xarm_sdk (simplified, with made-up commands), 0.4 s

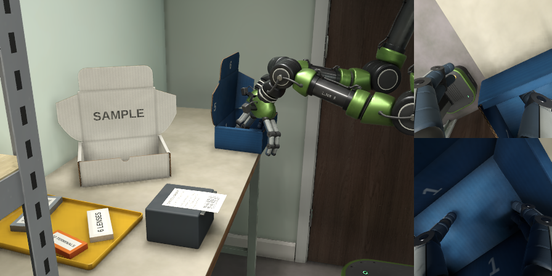R 594 -35 821, 22 -19 -96, -59 -81 3, 98, tips 0 -58 146, 12 58 147, -12 58 147. L 544 132 831, 7 20 -98, 80 -60 -6, 96, tips 0 55 146, 12 -58 147, -12 -58 147. Base. Camera 372 1319 1279, 25 -91 -33, -96 -27 0
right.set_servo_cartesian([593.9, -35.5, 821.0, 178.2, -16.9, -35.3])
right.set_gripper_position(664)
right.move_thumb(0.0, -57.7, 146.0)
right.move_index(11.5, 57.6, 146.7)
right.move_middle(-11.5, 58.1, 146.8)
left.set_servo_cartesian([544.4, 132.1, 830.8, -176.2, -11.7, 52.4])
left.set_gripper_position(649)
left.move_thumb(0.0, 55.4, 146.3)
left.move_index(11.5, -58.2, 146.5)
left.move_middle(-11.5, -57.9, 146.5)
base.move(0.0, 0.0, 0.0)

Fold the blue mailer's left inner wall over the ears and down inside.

right.set_servo_cartesian([592.1, -39.4, 805.9, 178.4, -16.9, -35.2])
right.set_gripper_position(689)
right.move_thumb(0.0, -59.5, 145.3)
right.move_index(11.5, 58.2, 146.6)
right.move_middle(-11.5, 60.9, 147.6)
left.set_servo_cartesian([546.2, 147.4, 834.9, -176.1, -12.2, 55.0])
left.set_gripper_position(560)
left.move_thumb(0.0, 34.3, 146.8)
left.move_index(11.5, -57.9, 146.5)
left.move_middle(-11.5, -58.2, 146.5)
base.move(0.0, -0.1, 0.0)
